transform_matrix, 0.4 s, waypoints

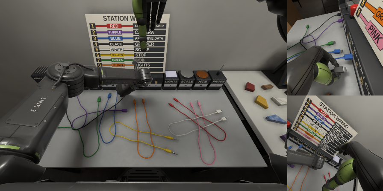R 427 0 1265, 0 0 -100, 100 0 0, 96, tips 15 -12 123, 21 106 124, 4 106 125, -13 107 122, -28 104 102. L 555 120 881, 40 9 -91, 26 -97 2, 4, tips 13 -33 124, 19 -59 126, 7 -45 62, -10 -43 56, -22 -42 51. Base. Head 0 51. Camera 100 0 1409, 62 0 -78, 0 -100 0
right matrix: 0.000 1.000 -0.001 0.427 1.000 0.000 0.000 0.000 0.000 -0.001 -1.000 1.265; gripper: 0.096; thumb: 0.015 -0.012 0.123; index: 0.021 0.106 0.124; middle: 0.004 0.106 0.125; ring: -0.013 0.107 0.122; little: -0.028 0.104 0.102
left matrix: 0.879 0.258 0.402 0.555 0.244 -0.966 0.086 0.120 0.411 0.023 -0.911 0.881; gripper: 0.004; thumb: 0.013 -0.033 0.124; index: 0.019 -0.059 0.126; middle: 0.007 -0.045 0.062; ring: -0.010 -0.043 0.056; little: -0.022 -0.042 0.051
base: 0.000 0.000 0.000
head: 0.002 0.897

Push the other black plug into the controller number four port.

right matrix: 0.000 1.000 -0.001 0.427 1.000 0.000 -0.001 0.000 -0.001 -0.001 -1.000 1.265
left matrix: 0.877 0.266 0.400 0.581 0.251 -0.964 0.090 0.121 0.410 0.022 -0.912 0.882; gripper: 0.000; thumb: 0.018 -0.054 0.116; index: 0.020 -0.036 0.116; ring: -0.011 -0.043 0.055; little: -0.021 -0.041 0.051
